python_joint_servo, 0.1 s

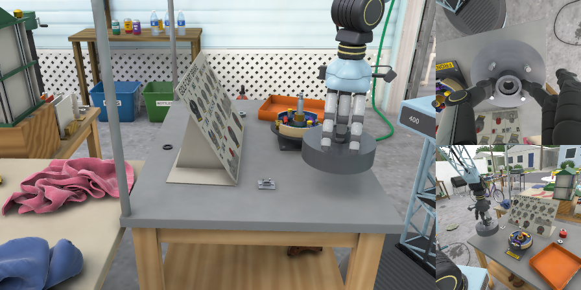R joints 26 8 31 128 -5 45 -42, 519 21 169, 0 0 -100, 64 77 0, 44, tips 0 -35 176, 30 102 173, 0 33 178, -30 106 171. Torso joints 449. Base. Camera 1135 708 555, -35 -83 -44, -92 39 -1
arm.servo_j([0.462, 0.136, 0.539, 2.233, -0.092, 0.792, -0.737])
arm.gripper.move(0.044)
arm.move_thumb(0.000, -0.035, 0.176)
arm.move_index(0.030, 0.102, 0.173)
arm.move_middle(0.000, 0.033, 0.178)
arm.move_ring(-0.030, 0.106, 0.171)
torso.move(0.449)
base.move(0.000, 0.000, 0.000)

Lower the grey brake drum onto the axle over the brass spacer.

arm.servo_j([0.541, 0.050, 0.507, 2.213, -0.032, 0.885, -0.936])
arm.gripper.move(0.030)
arm.move_thumb(0.000, 0.002, 0.161)
arm.move_index(0.030, 0.098, 0.176)
arm.move_middle(0.000, -0.021, 0.151)
arm.move_ring(-0.030, 0.102, 0.173)
